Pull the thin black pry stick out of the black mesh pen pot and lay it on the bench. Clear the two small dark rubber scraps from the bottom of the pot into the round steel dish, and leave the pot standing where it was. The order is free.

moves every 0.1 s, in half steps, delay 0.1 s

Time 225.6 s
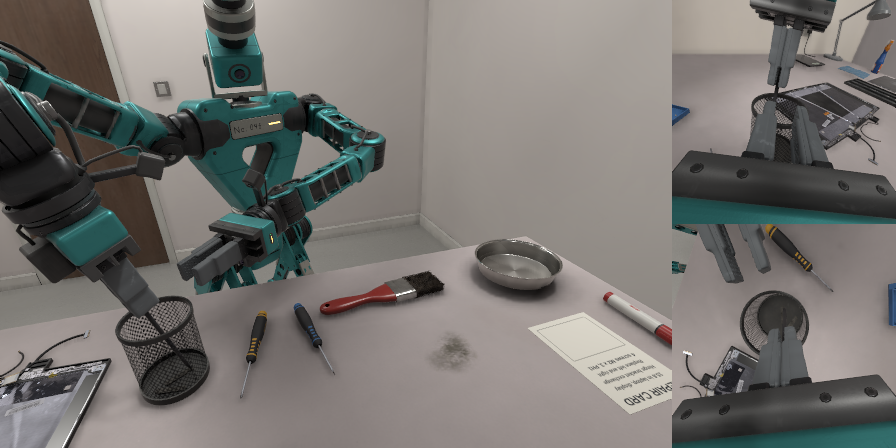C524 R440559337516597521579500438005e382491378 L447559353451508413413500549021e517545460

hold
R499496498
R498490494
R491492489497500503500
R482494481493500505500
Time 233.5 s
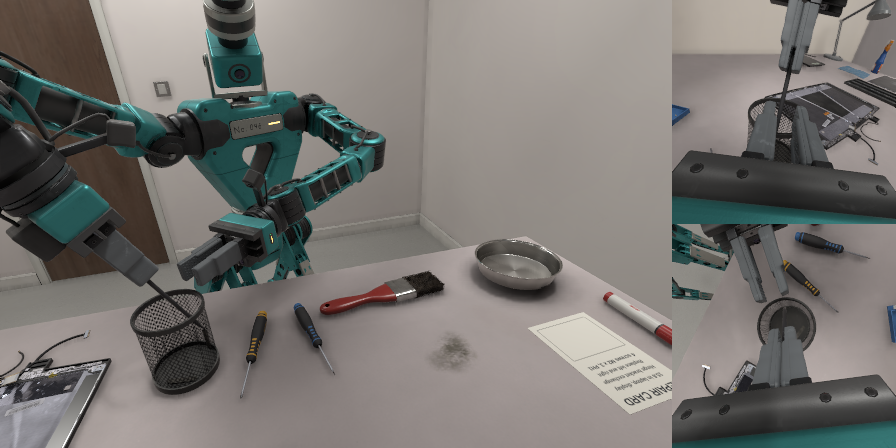C524 R441551342525590534579501438005e378493378 L447559353451508413413500549021e517545460

hold
hold
hold
R501500502
hold
R501500502
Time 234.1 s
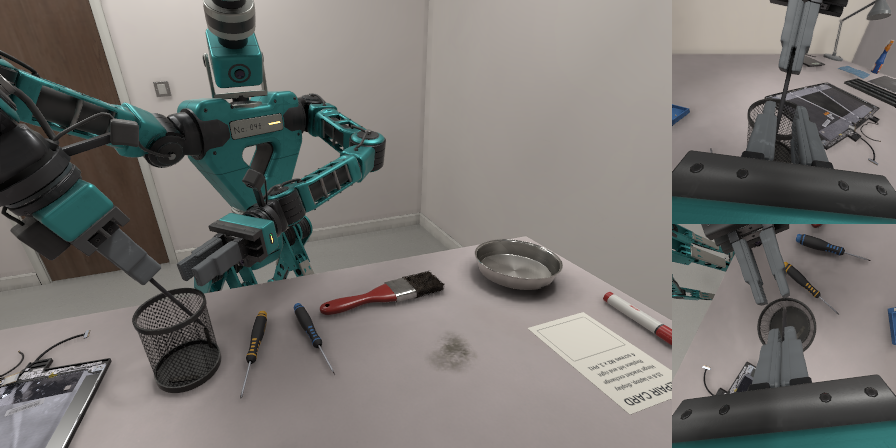C524 R441551343525590534579501438005e378493378 L447559353451508413413500549021e517545460

hold
R503500501
R503498501
hold
R500496500
R499496498500498500500
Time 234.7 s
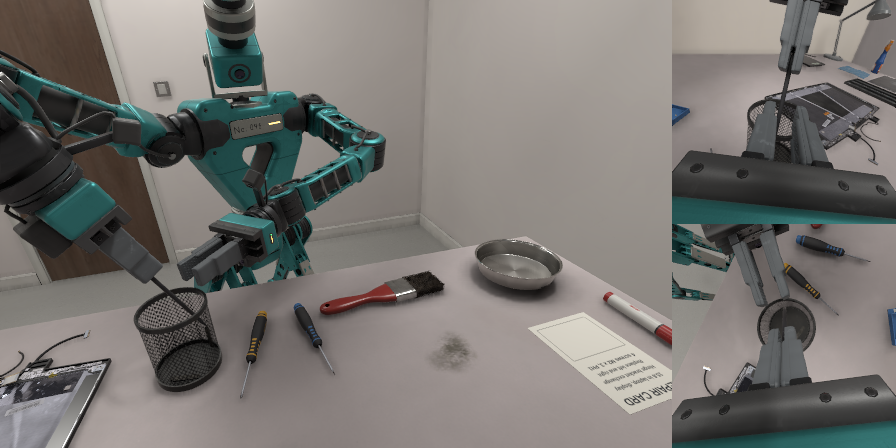C524 R441551343525590534579501438005e378493379 L447559353451508413413500549021e517545460

R499498492500490500500
R498504484502484499500
R499518481504478499500
R502534484504476499500
R506538489503476497500
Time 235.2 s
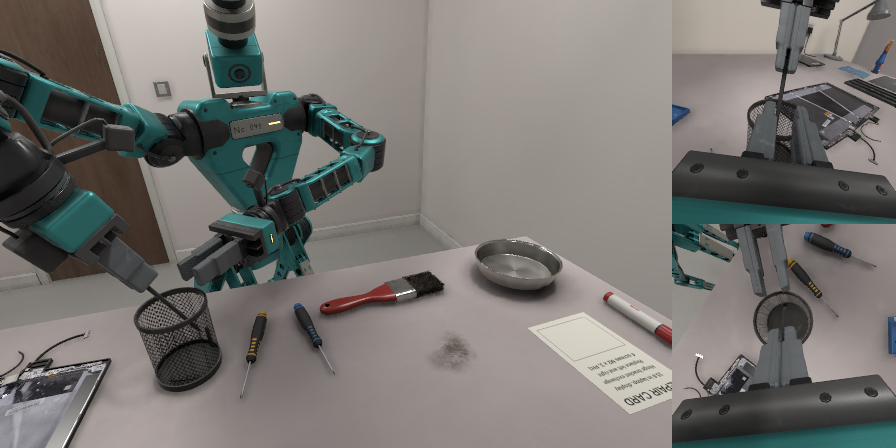C524 R441555339520589540588502452005e386496375 L447560353451508413413500549021e517545460

R510534492503478497500
R510526498502482499500
R509520501502486499500
R504510500
R502502499500498500500
